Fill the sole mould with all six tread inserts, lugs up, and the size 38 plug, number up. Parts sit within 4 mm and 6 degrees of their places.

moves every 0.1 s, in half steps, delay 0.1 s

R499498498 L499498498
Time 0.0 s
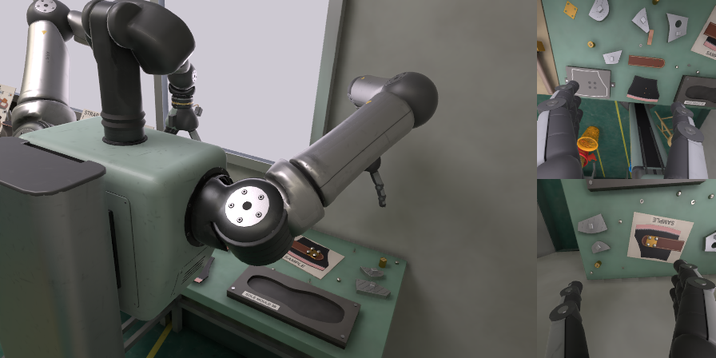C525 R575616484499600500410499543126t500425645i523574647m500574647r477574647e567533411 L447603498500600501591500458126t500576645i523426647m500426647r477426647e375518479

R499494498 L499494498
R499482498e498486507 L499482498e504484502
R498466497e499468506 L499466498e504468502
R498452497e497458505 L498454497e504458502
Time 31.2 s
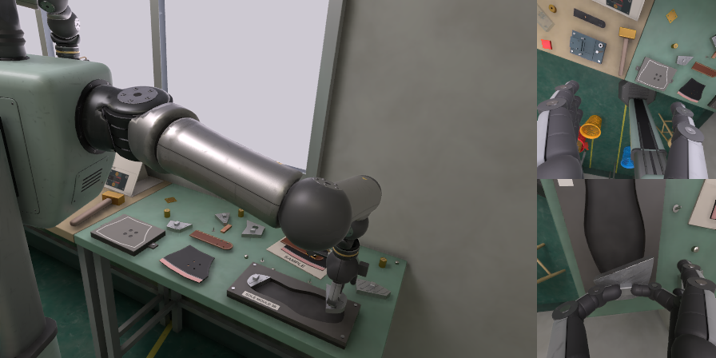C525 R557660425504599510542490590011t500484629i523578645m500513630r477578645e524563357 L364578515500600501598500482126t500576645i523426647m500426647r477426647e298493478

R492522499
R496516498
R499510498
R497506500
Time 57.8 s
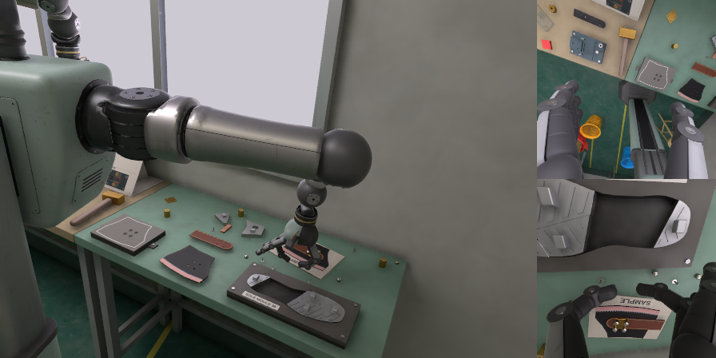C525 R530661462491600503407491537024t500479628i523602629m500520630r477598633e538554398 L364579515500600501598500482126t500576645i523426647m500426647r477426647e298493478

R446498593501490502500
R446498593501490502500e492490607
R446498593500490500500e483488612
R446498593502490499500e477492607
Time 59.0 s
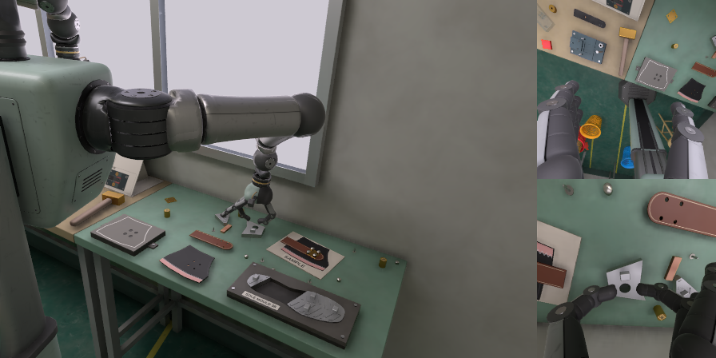C525 R502662512490599501402490519025t500478628i523603629m500520630r477598633e525553449 L364579515500600501598500482126t500576645i523426647m500426647r477426647e298493478

hold
R500498497
hold
hold
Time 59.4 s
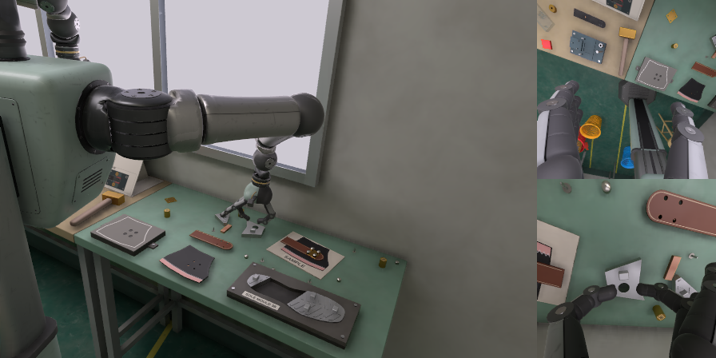C525 R501663512490599501402490519025t500478628i523603629m500520630r477598633e525553450 L364578515500600501598500482126t500576645i523426647m500426647r477426647e298493478

R500498497
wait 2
R499498498
hold
R499500498
R499508498502500499500
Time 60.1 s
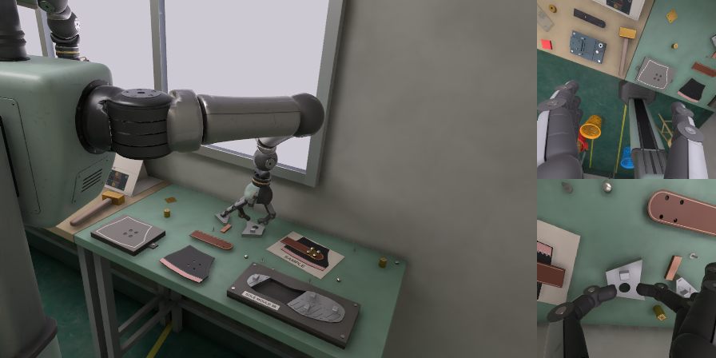C525 R502663512490599501402490519025t500478628i523603629m500520630r477598633e525553449 L364578515500600501598500482126t500576645i523426647m500426647r477426647e298493478

R499516498
R499524498
R499530498
R499530498
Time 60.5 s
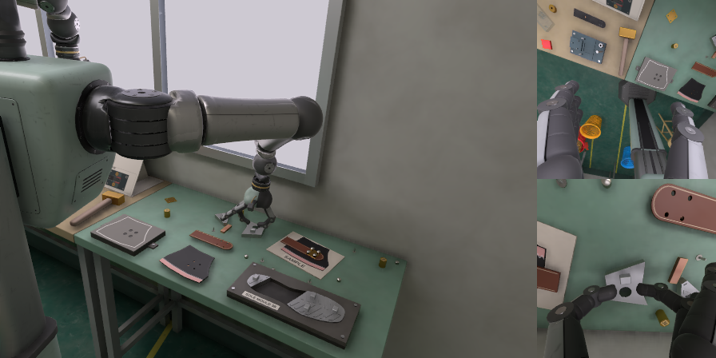C525 R502667512490600502402490519025t500478628i523603629m500520630r477598633e524555450 L364578515500600501598500482126t500576645i523426647m500426647r477426647e298493478

R499522498t500502500m500499500r500505496e491510512
R498512497t500505500m500495500e493502511
hold
R499498498m500495500
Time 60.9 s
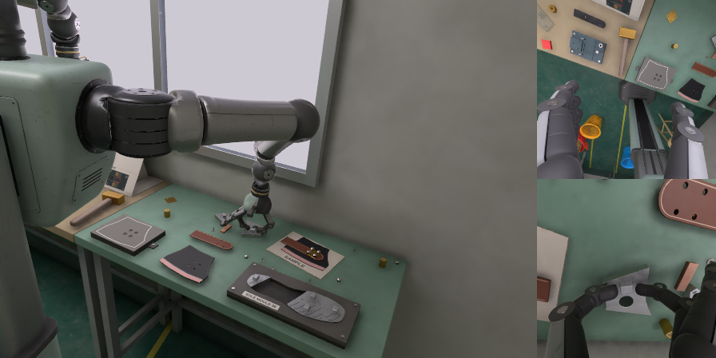C525 R502672512490600502402490519019t500481628i523603629m500518630r477601631e523557452 L364578515500600501598500482126t500576645i523426647m500426647r477426647e298493478

Rt500503500m500495500
Rm500500501
Rt500501499i500499501m500495498
Rt500507495i500495504m500486491r500498502
Rt500512491i500494505m500477484r500495504
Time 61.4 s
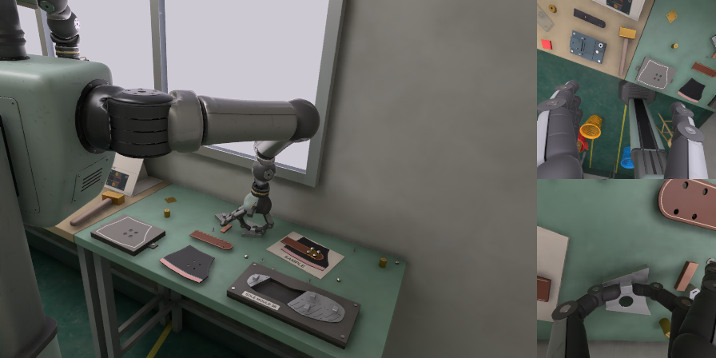C525 R502672512490600502402490519014t500483629i523602629m500514630r477601630e523557452 L364578515500600501598500482126t500576645i523426647m500426647r477426647e298493478

Rt500514491i500494505m500477484r500492506
Rt500515491i500494505m500476485r500493505
Ri500494505r500493505
R499490498i500493505r500493504
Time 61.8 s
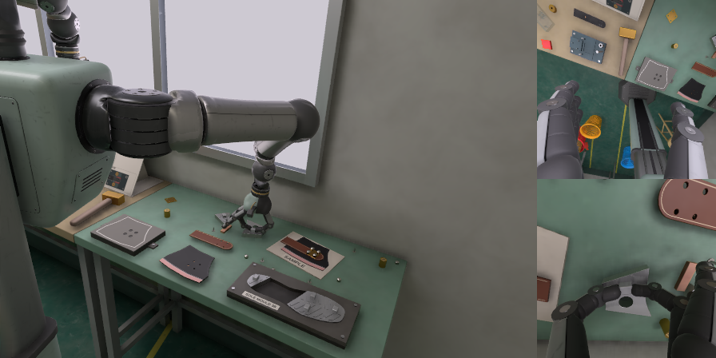C525 R502672512490600502402490519012t500484628i523595636m500513630r477593636e523557452 L364578515500600501598500482126t500576645i523426647m500426647r477426647e298493478

R499480498i500493504r500493504
R499460498i500494504r500493504
R499442493500504500500i500494504r500493504
R504440479500516500500t500516490i500494503r500493504
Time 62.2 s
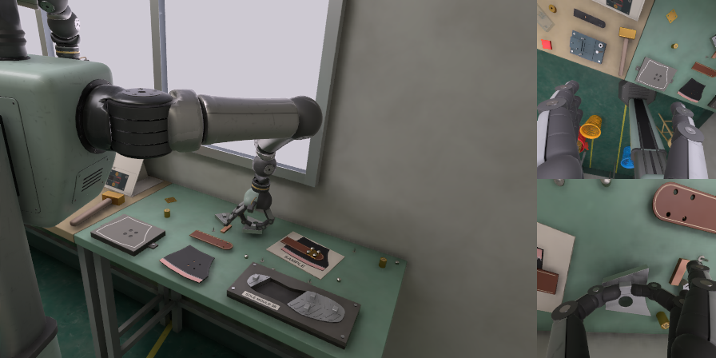C525 R502666512490600502402490519011t500484628i523587641m500513630r477585642e524555450 L364579515500600501598500482126t500576645i523426647m500426647r477426647e298493478

R509450463500528500500i500498501r500494503
R512470450500534500500i500499500
R513488449500536500500i500498501
R515498448500536500500
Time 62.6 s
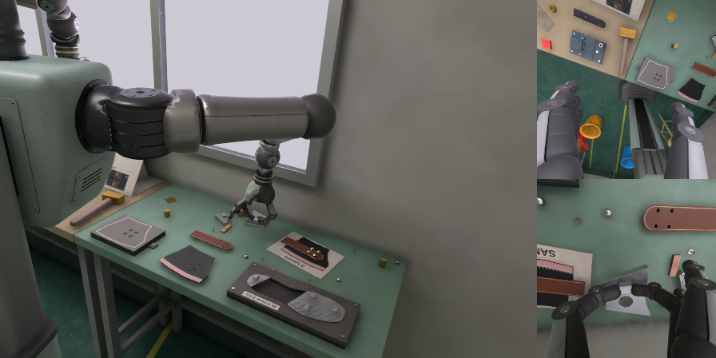C525 R504657504491600504409490540011t500484628i523583643m500513630r477578645e530551440 L364578515500600501598500482126t500576645i523426647m500426647r477426647e298493478

R512500447500536500500
R512498447500536500500
R513496449500536500500
R513498449500536500500
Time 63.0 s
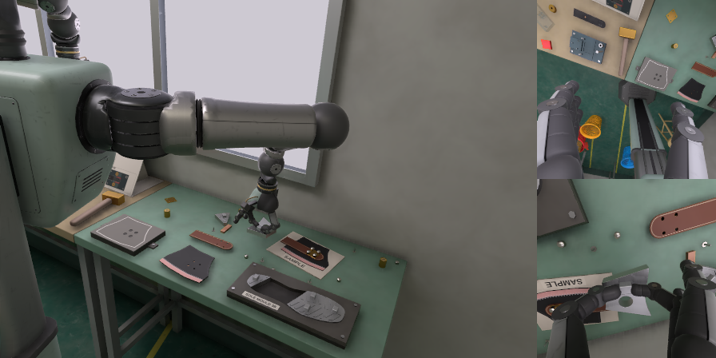C525 R508658493492600506423490563011t500484628i523581644m500513630r477578645e535553428 L364578515500600501598500482126t500576645i523426647m500426647r477426647e298493478

R512498447500538500500
R511498449500538500500
R511498449500536500500
R512498447500536500500
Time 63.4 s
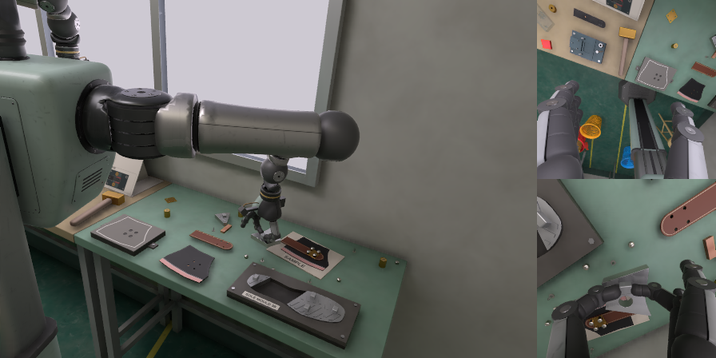C525 R511658482494599508444490582011t500484628i523581644m500513630r477578645e537554415 L364578515500600501598500482126t500576645i523426647m500426647r477426647e298493478

R513496449500536500500
R513496449500536500500
R511498449500536500500
R512498450499536498500
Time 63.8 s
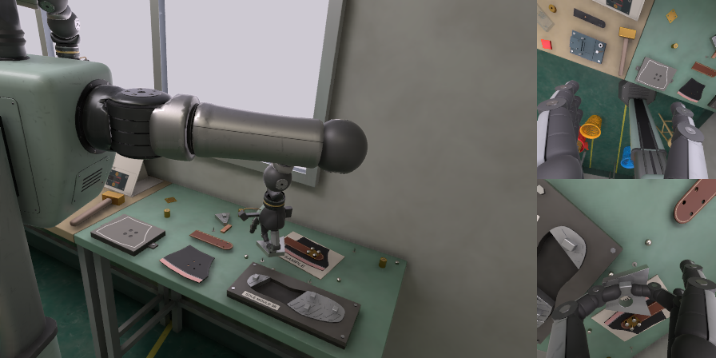C525 R514658471497599510469490595011t500484628i523581644m500513630r477578645e538554403 L364578515500600501598500482126t500576645i523426647m500426647r477426647e298493478

R512498447499538498500
R512496450502536499500
R512496447500536500500
R512498447500536500500e487508447
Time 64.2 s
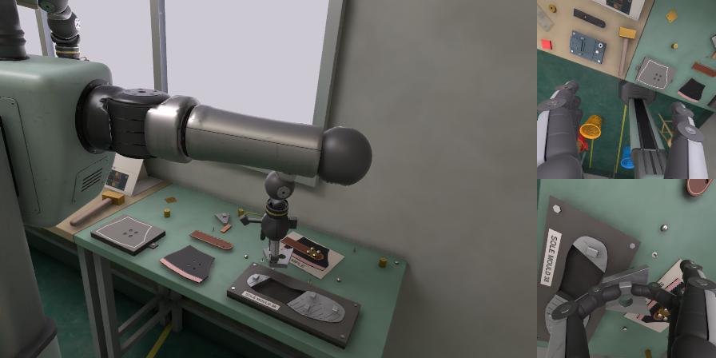C525 R518657458500599510500490599011t500484628i523581644m500513630r477578645e537554388 L364578515500600501598500482126t500576645i523426647m500426647r477426647e298493478

R511498449500536500500
R512496450500538500500
R513498449499536498500
R510502451499534498500
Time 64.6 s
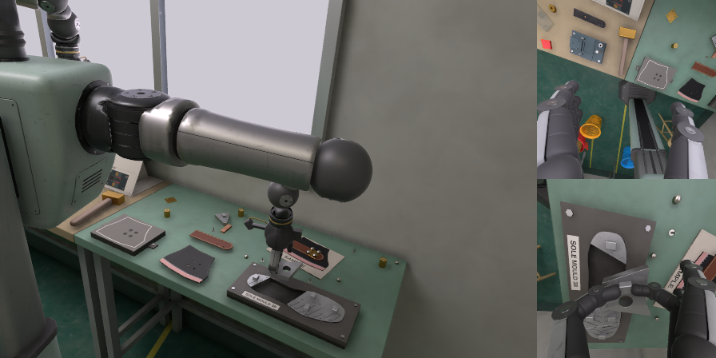C525 R521658449502600510525490596011t500484628i523581644m500513630r477578645e534555378 L364578515500600501598500482126t500576645i523426647m500426647r477426647e298493478

R510504457502530499500
R507512469502522499500
R502520480500514500500e497504490
R501514492e499508498
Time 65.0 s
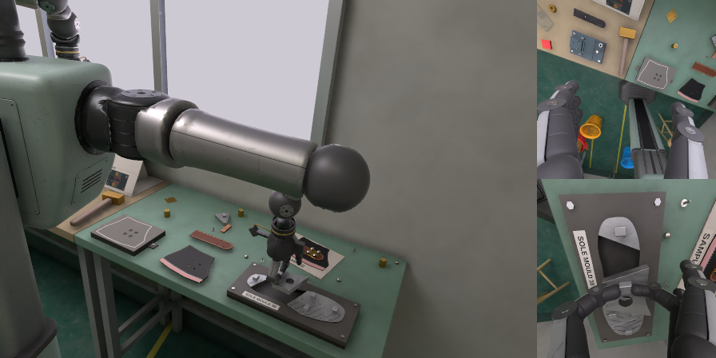C525 R523661440504599509545490589011t500484628i523581644m500513630r477578645e531556370 L364578515500600501598500482126t500576645i523426647m500426647r477426647e298493478

R500502497
hold
hold
hold
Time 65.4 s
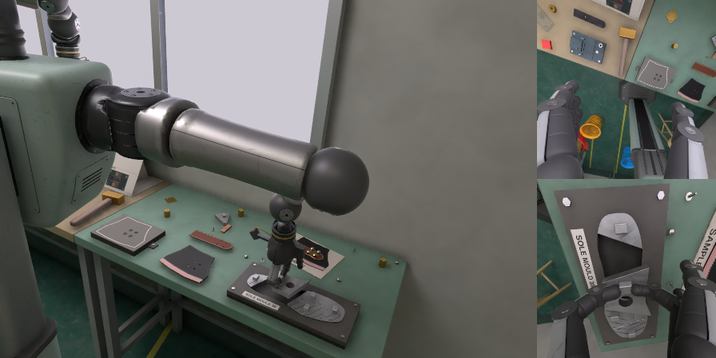C525 R523662440504599509545490589011t500484628i523581644m500513630r477578645e531556369 L364579515500600501598500482126t500576645i523426647m500426647r477426647e298493478

hold
hold
R496496501
hold
hold
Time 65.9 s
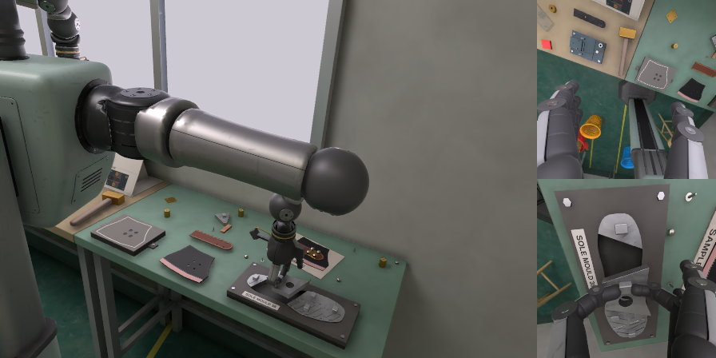C525 R523661440504599509545490589011t500484628i523581644m500513630r477578645e531556369 L364578515500600501598500482126t500576645i523426647m500426647r477426647e298493478

hold
R498504497
R495512497501500502500
R496514498
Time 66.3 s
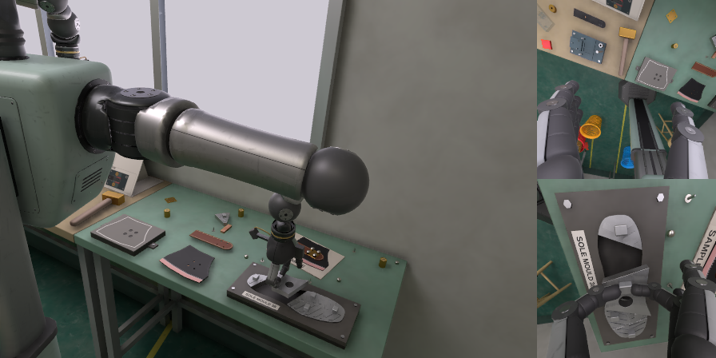C525 R523662440504599509545490589011t500484628i523581644m500513630r477578645e531556370 L364578515500600501598500482126t500576645i523426647m500426647r477426647e298493478

R498514497
R496510498
R497508500
R499508498
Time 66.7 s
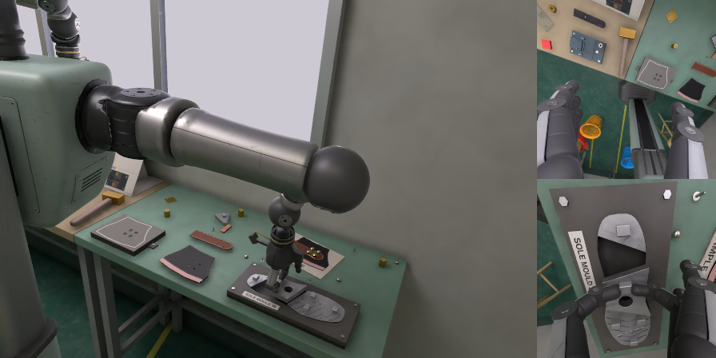C525 R522665440504599510545490589011t500484628i523581644m500513630r477578645e532556371 L364578515500600501598500482126t500576645i523426647m500426647r477426647e298493478

R498508497
R498508497
R499510498
R499508498e505494516
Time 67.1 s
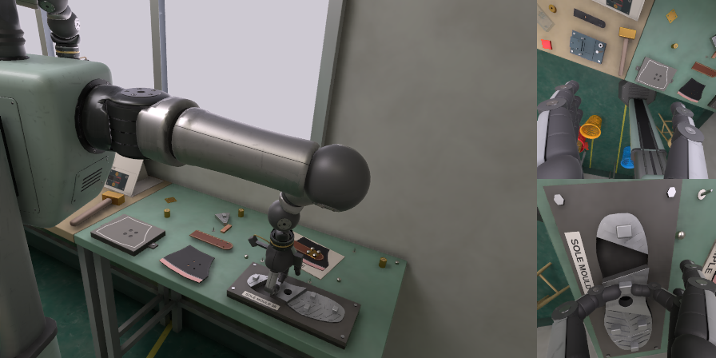C525 R522668440504599510545490589011t500484628i523581644m500513630r477578645e532556372 L364578515500600501598500482126t500576645i523426647m500426647r477426647e298493478

R497506500e505492516
hold
hold
hold
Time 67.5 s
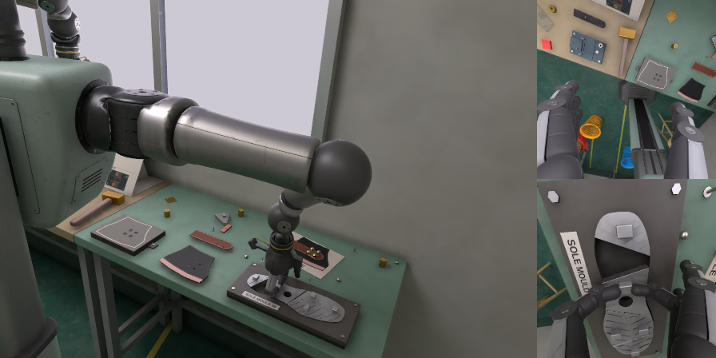C525 R522669440504599509545490589011t500484628i523581644m500513630r477578645e533555374 L364578515500600501598500482126t500576645i523426647m500426647r477426647e298493478

hold
R499500498500500500500t500508495i500499500m500487493
Rt500500499i500501500m500499500
Rt500499500i500501500m500500501
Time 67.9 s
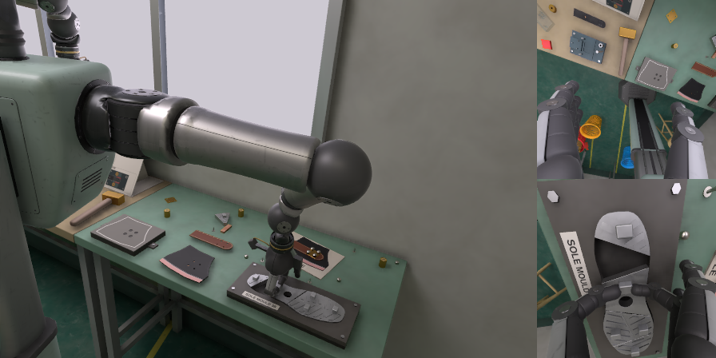C525 R522669440503600509545490589012t500484628i523580644m500513630r477578645e533555374 L364578515500600501598500482126t500576645i523426647m500426647r477426647e298493478

Rt500499500m500501500
Rt500499500i500499500
Rt500499500m500501499
Rt500496500m500503499
hold
Rt500498500
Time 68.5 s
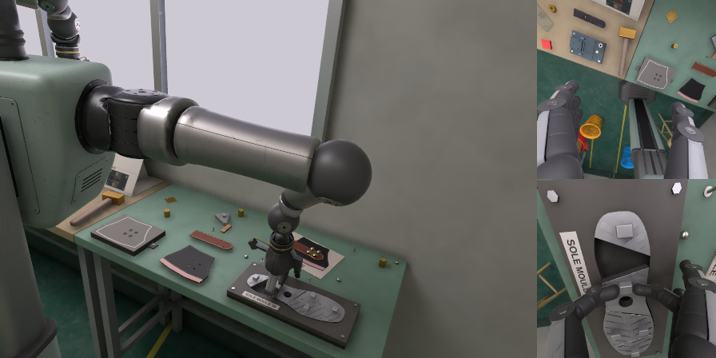C525 R522670440503599509545490589018t500481628i523581644m500517630r477578645e533555374 L364578515500600501598500482126t500576645i523426647m500426647r477426647e298493478

Ri500511494r500512494
R499494498t500501501i500514492r500516491
R499486498499500498500i500513491r500518488
R495476504500498497500i500509494r500513490
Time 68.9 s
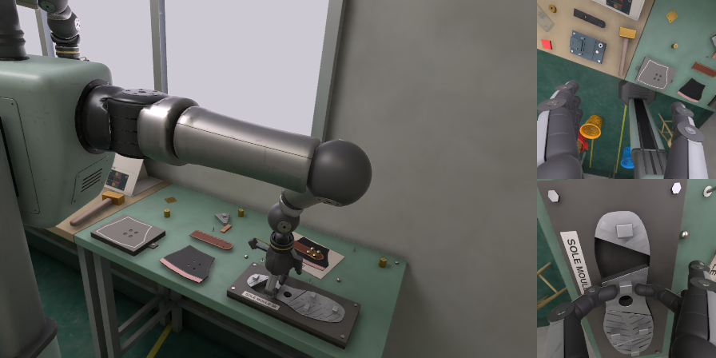C525 R522669440504600509545490589021t500480629i523592638m500518630r477590639e533555374 L364578515500600501598500482126t500576645i523426647m500426647r477426647e298493478

R491464512r500509493
R481462530500492500500t500498500m500503501r500505496
R466472560500484500500i500506495
R454486581500478500500r500501499
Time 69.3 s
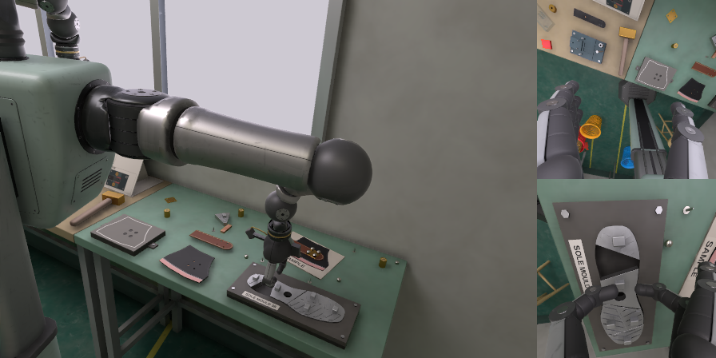C525 R519662445504599510541489591022t500479629i523598633m500519631r477602630e533555375 L364578515500600501598500482126t500576645i523426647m500426647r477426647e298493478

R452494588500476500500m500501500
R451498589500476500500
R451498587500476500500
R449498588500476500500
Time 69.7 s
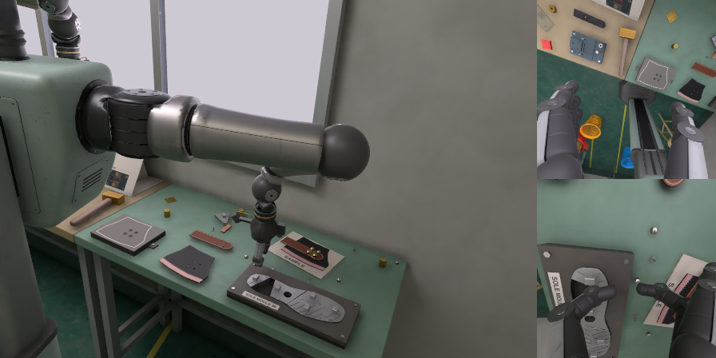C525 R508661467502599510521490597025t500478629i523602630m500521631r477602629e538555403 L364579515500600501598500482126t500576645i523426647m500426647r477426647e298493478

R449498588500476500500e491496619
R452498588500476500500
R453498590500476500500
R451500587500476500500
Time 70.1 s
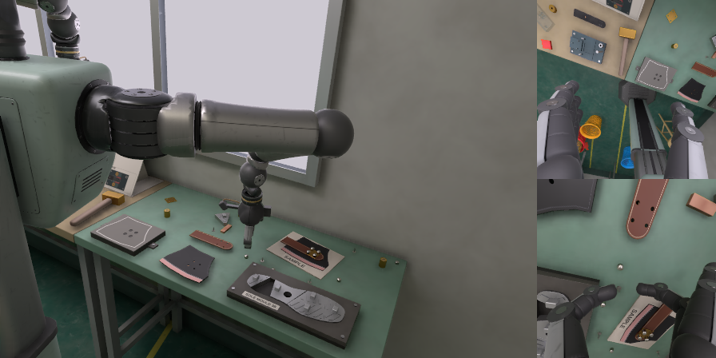C525 R499661485501600510505490599025t500478629i523602630m500521631r477602629e536555422 L364578515500600501598500482126t500576645i523426647m500426647r477426647e298493478

R452498585503476500500
R451496587503476500500
R452496585500476500500e453498593
R451498589500476500500e449494588
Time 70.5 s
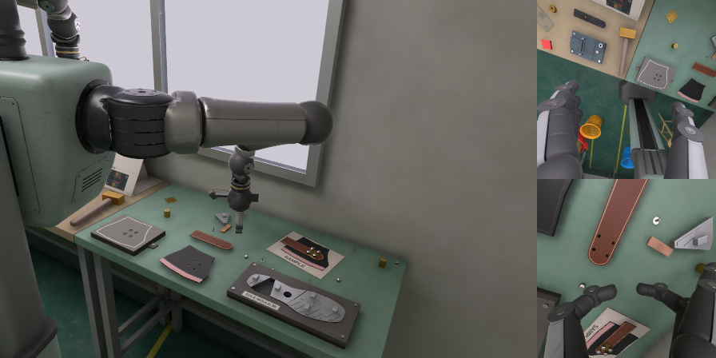C525 R487661506498600509485490598025t500478629i523602630m500521631r477602629e526555447 L364578515500600501598500482126t500576645i523426647m500426647r477426647e298493478

R454498587502476499500
R454498581502476499500
R458500573500480500500
R467502559501484502500
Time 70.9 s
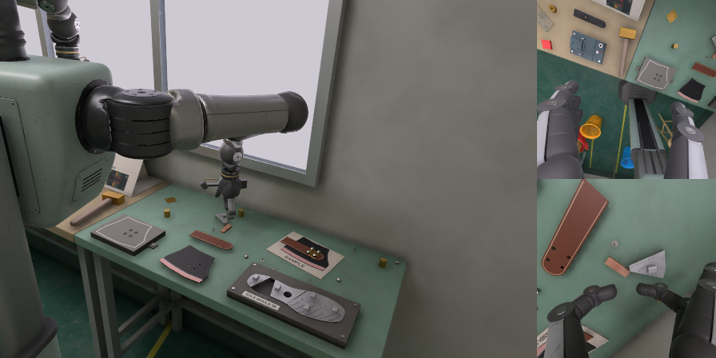C525 R478661523497600509469491595025t500478629i523602630m500521631r477602629e517555460 L363579515500600501598500482126t500576645i523426647m500426647r477426647e298493478

R478506540503488500500
R488506520
R495502506500498500500
hold
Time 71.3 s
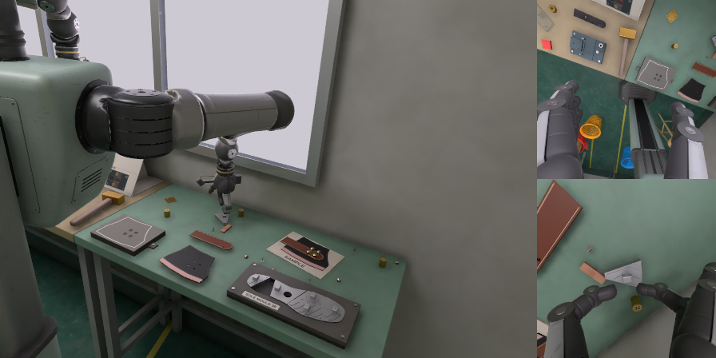C525 R474662531496600509463490592025t500478629i523602630m500521631r477602629e509557468 L363579515500600501598500482126t500576645i523426647m500426647r477426647e298493478

hold
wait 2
R500500497
hold
hold
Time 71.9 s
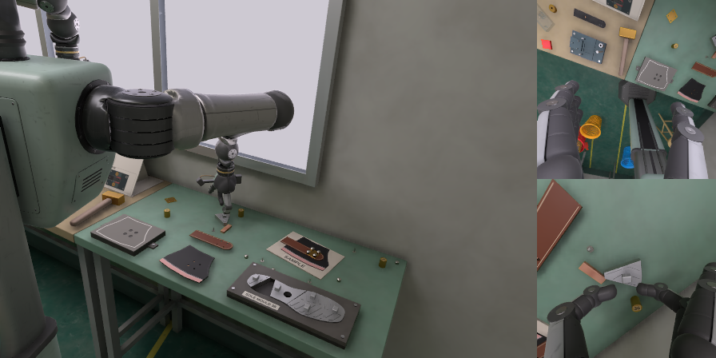C525 R474663531496600509463490592025t500478629i523602630m500521631r477602629e509557468 L363579515500600501598500482126t500576645i523426647m500426647r477426647e298493478

R500498497
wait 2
R501506502
R502516503
R502526503502502499500
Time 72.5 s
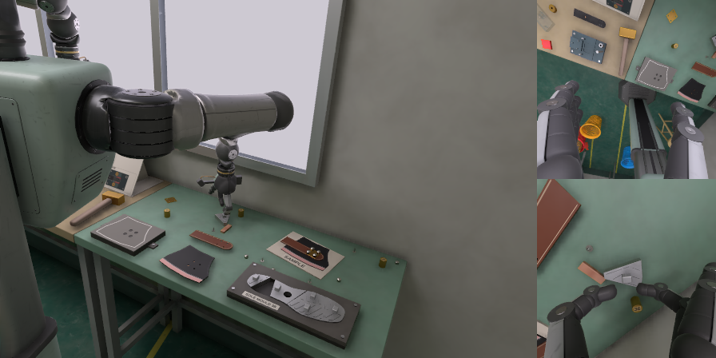C525 R474664531496600509463490592025t500478629i523602630m500521631r477602629e509557468 L363578515500600501598500482126t500576645i523426647m500426647r477426647e298493478

R501530504
R500528500
R500520497t500502500m500498500e489506509
R500510497t500505500m500495500e492502506
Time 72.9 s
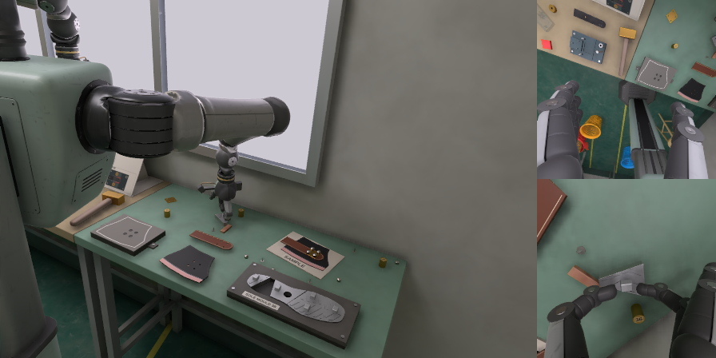C525 R475670532497599510463490593025t500478629i523602630m500521631r477602629e507561469 L363579515500600501598500482126t500576645i523426647m500426647r477426647e298493478

R499502498t500505500m500495500
Rt500504500m500495500
Rt500503500m500495500
Rt500498500m500499500
Rt500504497i500499501m500490495r500498502
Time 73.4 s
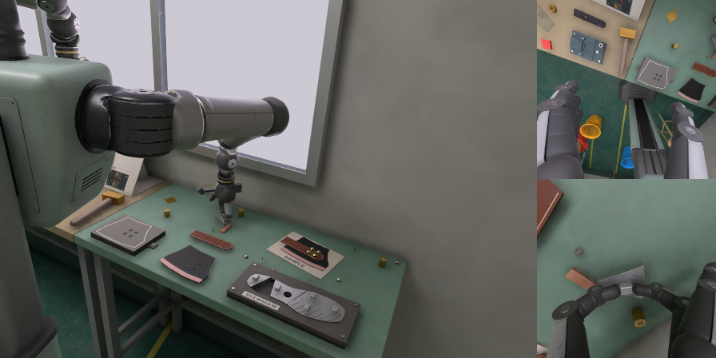C525 R475671532497599510463490593014t500483629i523602630m500515631r477602629e507561469 L363579515500600501598500482126t500576645i523426647m500426647r477426647e298493478

Rt500510493i500496503m500482488r500494505
Rt500515490i500493506m500477483
Ri500494505r500494505
Rt500516491i500494505m500477485r500494505
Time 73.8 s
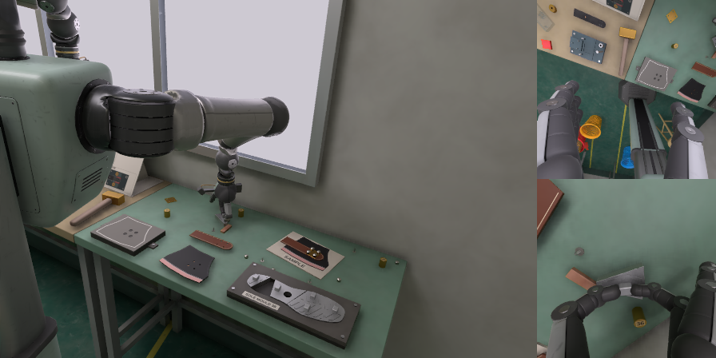C525 R475671532497599510463490593012t500483628i523597634m500513629r477597634e507561469 L363579515500600501598500482126t500576645i523426647m500426647r477426647e298493478

Ri500493505r500494505
R500490500r500494504
R500480500i500496503m500476484
R500460497i500496502r500497502
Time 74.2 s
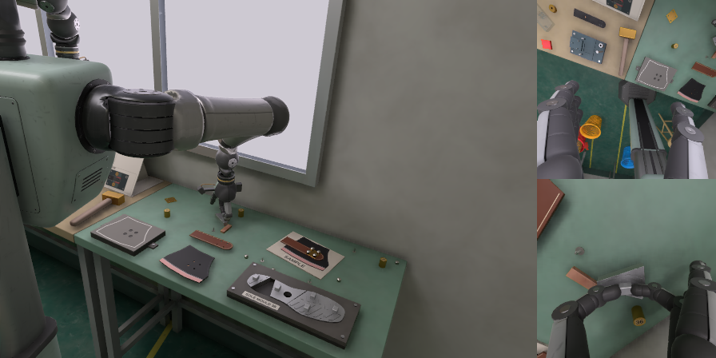C525 R475670532497599510463490593011t500484629i523590639m500513630r477590639e507561469 L363579515500600501598500482126t500576645i523426647m500426647r477426647e298493478

R502442493500496500500t500516490i500497502r500496503
R508438478500484500500
R515452458498472501500i500497502r500499501
R521472448498466501500i500498501r500502499
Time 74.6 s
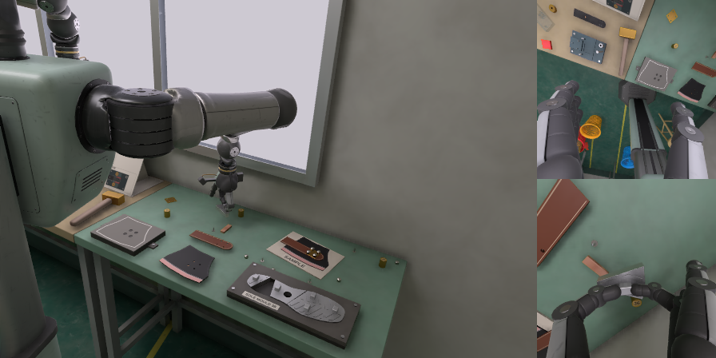C525 R476659529496599509456490589011t500484629i523587641m500513630r477587642e511555467 L363579515500600501598500482126t500576645i523426647m500426647r477426647e298493478

R522490450500464500500e529482469
R522498450500462500500
R521498448500462500500i500499501
R521498448500464500500
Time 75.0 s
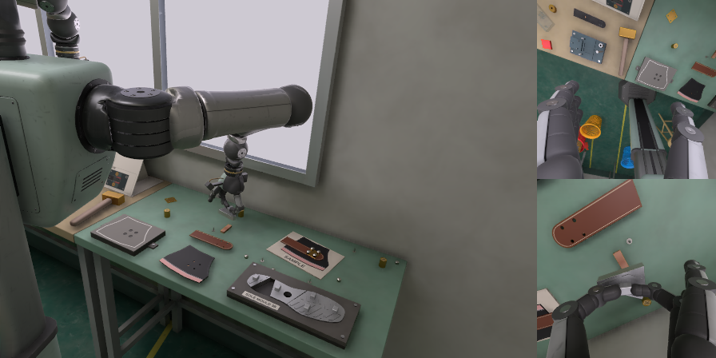C525 R481657517493599508430490571011t500484629i523586642m500513630r477589640e520550456 L364579515500600501598500482126t500576645i523426647m500426647r477426647e298493478

R521498448497464500500i500499500
R521498448497462500500i500503498
R521498448500462500500
R521498448500464500500
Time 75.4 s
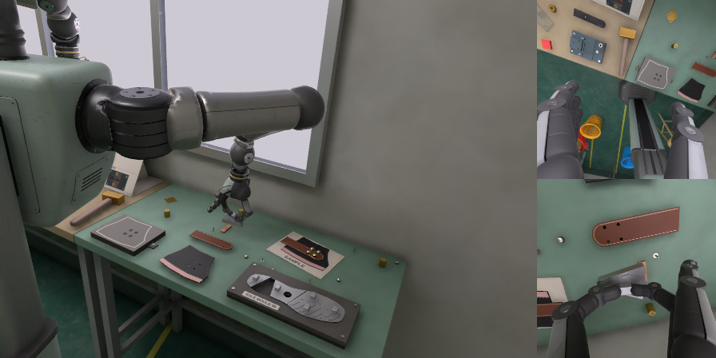C525 R486657507492600505415490551011t500484629i523584643m500513630r477589640e525549450 L364578515500600501598500482126t500576645i523426647m500426647r477426647e298493478

R521498448500464500500
R521496448500464500500
R521496448500464500500
R519498447497462500500e518510461
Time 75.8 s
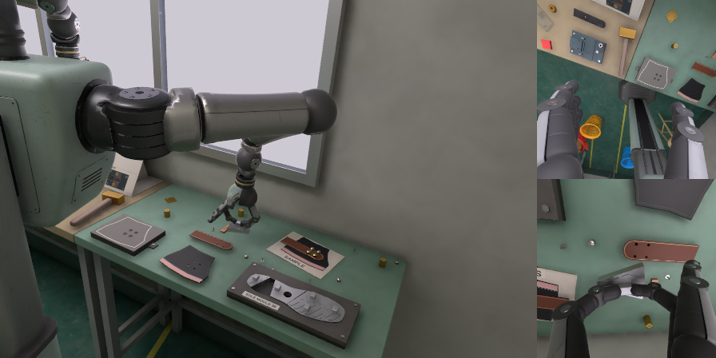C525 R490657496490599503404490526011t500484629i523586642m500513630r477589640e530549440 L364578515500600501598500482126t500576645i523426647m500426647r477426647e298493478

R521498448499462498500e516510459
R521498448500464500500e516498459
R519498450500464500500e512506460
R518498448498464501500e512514457
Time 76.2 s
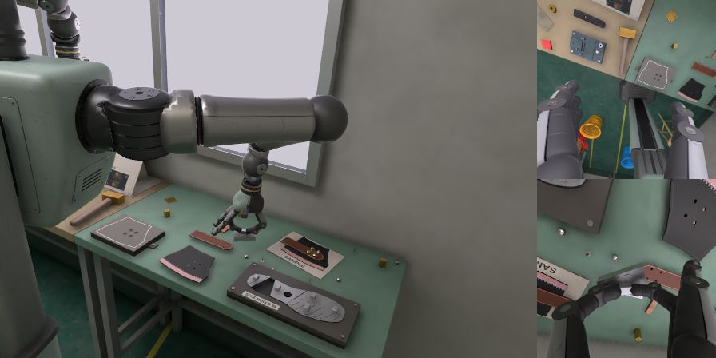C525 R495657485490599500401490498011t500484629i523586642m500513630r477589640e534550430 L364578515500600501598500482126t500576645i523426647m500426647r477426647e298493478

R519498447497462500500
R519496450500462500500
R521498448500464500500
R521498448500464500500
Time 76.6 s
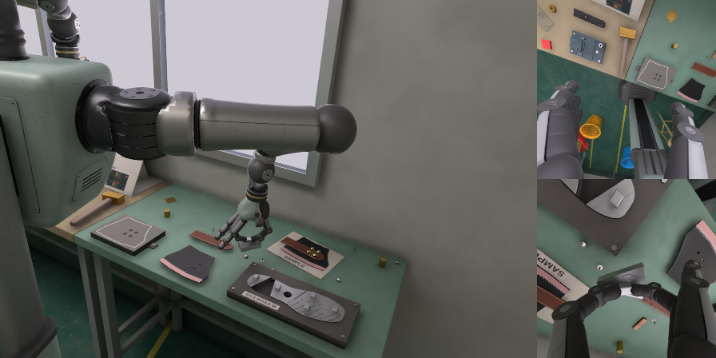C525 R500657472490599497406490466011t500484629i523586642m500513630r477589640e537552417 L364578515500600501598500482126t500576645i523426647m500426647r477426647e298493478

R521496448500462500500
R519496450500464500500
R518498448499464498500
R518498448499462498500
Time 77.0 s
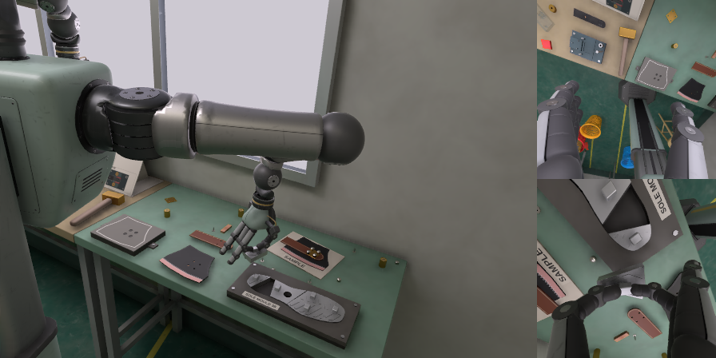C525 R505657462491599495418490444011t500484629i523586642m500513630r477589640e538553409 L364578515500600501598500482126t500576645i523426647m500426647r477426647e298493478

R519498447500462500500
R519498447500462500500
R519498450500464500500
R517500454500466500500
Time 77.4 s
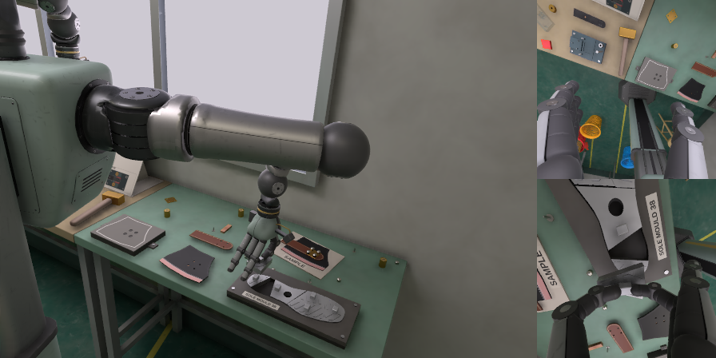C525 R510657450494600492440490421011t500484629i523586642m500513630r477589640e538554394 L364578515500600501598500482126t500576645i523426647m500426647r477426647e298493478

R515504458499470498500
R511514469499478498500
R507520479500486500500
R500514490
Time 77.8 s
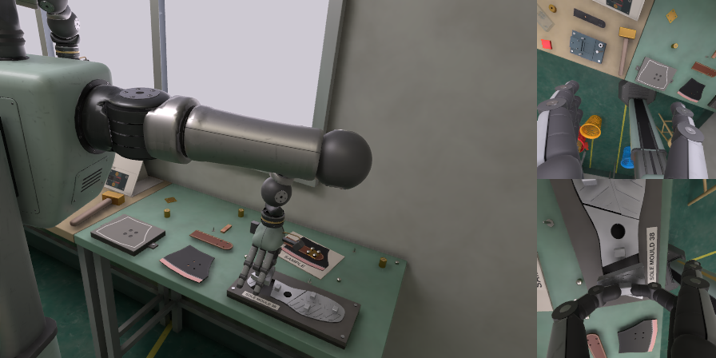C525 R513660443496600491454490412011t500484629i523586642m500513630r477589640e537555389 L364578515500600501598500482126t500576645i523426647m500426647r477426647e298493478

R498504497500498500500
hold
hold
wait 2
R497496500
